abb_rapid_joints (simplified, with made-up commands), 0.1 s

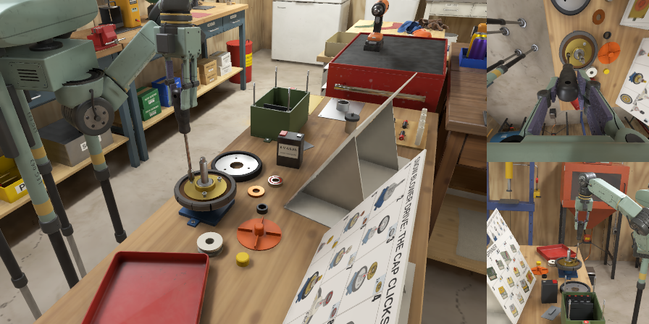R joints -57 124 55 107 42 99 -141, 557 -112 285, 0 -15 -99, 95 -30 4, 31. Torso joints 610. Base. Camera 856 -794 570, -20 83 -53, 98 22 -2
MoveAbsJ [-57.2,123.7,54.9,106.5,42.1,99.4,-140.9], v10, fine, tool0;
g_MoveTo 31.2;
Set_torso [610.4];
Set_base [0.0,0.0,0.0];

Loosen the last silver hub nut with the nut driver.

MoveAbsJ [-57.5,121.5,52.1,107.5,43.4,100.1,-149.5], v150, fine, tool0;
g_MoveTo 22.0;
Set_base [0.0,0.1,0.0];
